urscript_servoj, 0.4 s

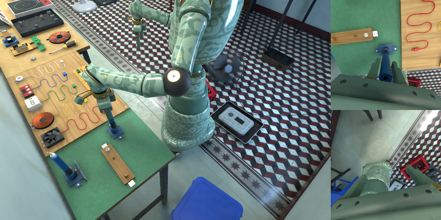R joints 4 -3 -3 108 51 -141 57, 355 -208 873, 0 0 -100, 0 -100 0, 110. L joints 14 66 -20 97 97 -103 71, 374 475 948, 0 0 -100, 41 -91 0, 32. Torso joints 443. Base. Camera 88 982 1625, 5 -62 -78, -100 -8 0
servoj([0.0717, -0.0591, -0.0608, 1.8874, 0.8937, -2.4614, 0.9967]) # right
rq_move(0) # right
servoj([0.2393, 1.1444, -0.3546, 1.6956, 1.6928, -1.7967, 1.2469]) # left
rq_move(180) # left
set_torso([0.443])
set_base([0.000, 0.000, 0.0000])

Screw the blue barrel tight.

servoj([0.2628, 1.1663, -0.3968, 1.6926, 1.7054, -1.7711, 2.1506]) # left
set_base([0.000, 0.000, -0.0001])
